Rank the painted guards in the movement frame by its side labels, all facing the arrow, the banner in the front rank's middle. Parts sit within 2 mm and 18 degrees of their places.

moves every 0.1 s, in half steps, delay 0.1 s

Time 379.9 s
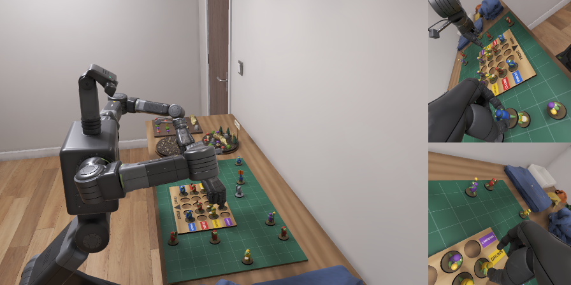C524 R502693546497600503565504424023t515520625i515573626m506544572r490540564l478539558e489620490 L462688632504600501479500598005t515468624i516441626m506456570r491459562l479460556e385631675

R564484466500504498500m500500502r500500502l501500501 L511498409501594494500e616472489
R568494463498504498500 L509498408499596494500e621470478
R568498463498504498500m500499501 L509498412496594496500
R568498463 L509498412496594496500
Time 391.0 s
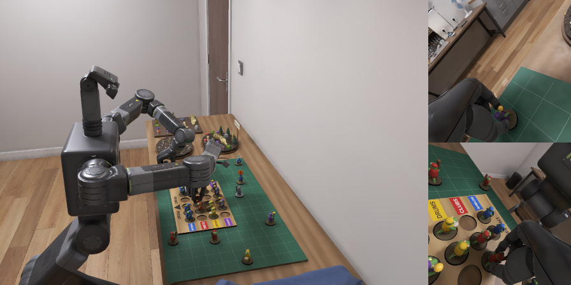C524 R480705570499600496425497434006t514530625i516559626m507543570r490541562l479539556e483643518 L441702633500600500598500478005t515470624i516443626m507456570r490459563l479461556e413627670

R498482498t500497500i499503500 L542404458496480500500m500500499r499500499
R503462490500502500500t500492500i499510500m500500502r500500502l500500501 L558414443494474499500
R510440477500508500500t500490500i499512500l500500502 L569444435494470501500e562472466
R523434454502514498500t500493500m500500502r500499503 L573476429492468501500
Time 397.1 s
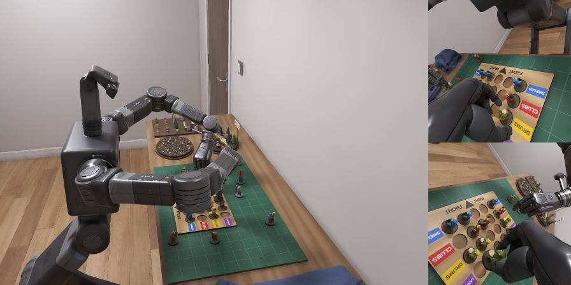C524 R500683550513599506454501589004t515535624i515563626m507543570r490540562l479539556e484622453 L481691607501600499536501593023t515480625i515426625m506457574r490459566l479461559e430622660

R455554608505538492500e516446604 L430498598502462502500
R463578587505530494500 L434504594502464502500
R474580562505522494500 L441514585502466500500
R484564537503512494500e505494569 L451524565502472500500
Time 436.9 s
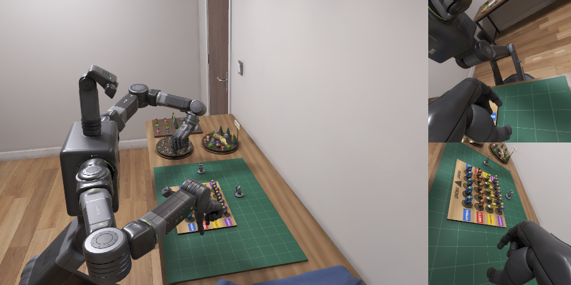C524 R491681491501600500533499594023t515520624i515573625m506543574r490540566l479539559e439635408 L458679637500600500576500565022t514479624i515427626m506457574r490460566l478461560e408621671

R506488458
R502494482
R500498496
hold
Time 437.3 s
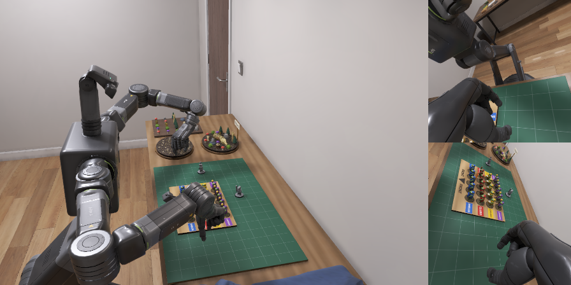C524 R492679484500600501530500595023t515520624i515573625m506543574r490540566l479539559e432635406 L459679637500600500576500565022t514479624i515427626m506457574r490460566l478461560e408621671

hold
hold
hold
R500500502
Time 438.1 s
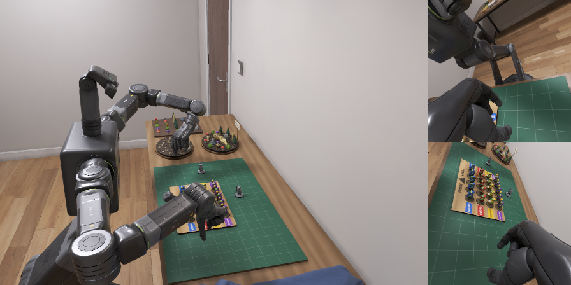C524 R492679484500600500531500595023t515520624i515573625m506543574r490540566l479539559e433635406 L459679637500600500576500565022t514479624i515427626m506457574r490460566l478461560e408621671

done
